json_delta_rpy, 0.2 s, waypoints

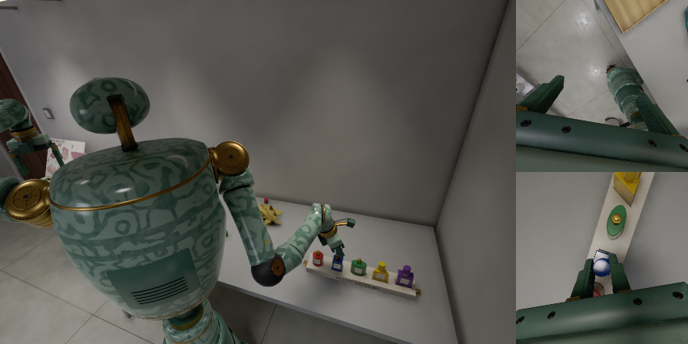R -28 -598 120, -5 -39 -92, -98 19 -2, 22. L 429 390 504, 0 0 -100, 0 -100 0, 110. Base. Camera -648 -137 899, 84 -23 -49, -31 -95 -8

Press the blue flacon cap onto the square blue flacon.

{"right": {"position": {"x": -1.3, "y": 0.5, "z": -1.0}, "rotation": {"roll": -0.3, "pitch": 0.4, "yaw": -0.2}, "grip": 0.00}, "left": {"position": {"x": 0.3, "y": -0.3, "z": 0.0}}}
